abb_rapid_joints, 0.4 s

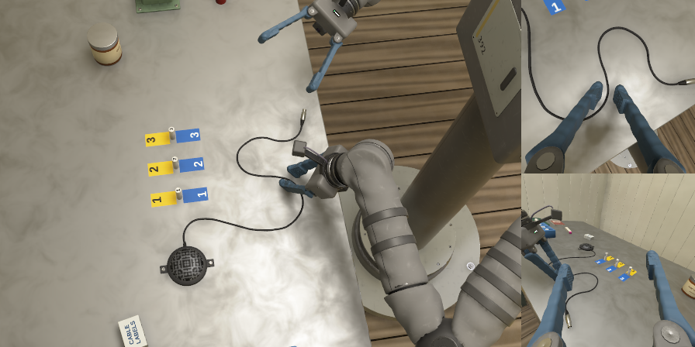R joints 0 61 -32 141 -9 -20 -135, 449 -120 162, 74 67 -7, 64 -67 37, 124. L joints 60 45 -83 130 -164 85 26, 459 73 18, 43 -31 -85, -59 -81 0, 20. Camera 646 578 1271, -9 -38 -92, -99 13 4
T_ROB_R: MoveAbsJ [-0.4,61.5,-31.9,140.8,-9.0,-20.0,-134.5], vmax, fine, tool0;
T_ROB_R: g_MoveTo 124.0;
T_ROB_L: MoveAbsJ [60.1,44.8,-82.8,130.1,-164.0,84.9,26.3], vmax, fine, tool0;
T_ROB_L: g_MoveTo 19.6;

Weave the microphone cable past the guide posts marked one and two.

T_ROB_L: MoveAbsJ [59.6,44.7,-82.8,129.9,-164.3,84.7,26.3], vmax, fine, tool0;
T_ROB_L: g_MoveTo 0.0;
